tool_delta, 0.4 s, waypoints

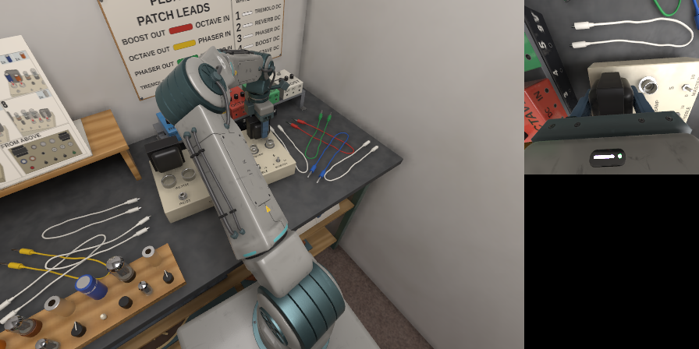R -9 576 696, 0 100 0, 47 0 -88, 64. Base. Head -30 50. Camera 667, 0 76 64, 100 0 0

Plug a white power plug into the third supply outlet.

R514582493501500520490 B500500500
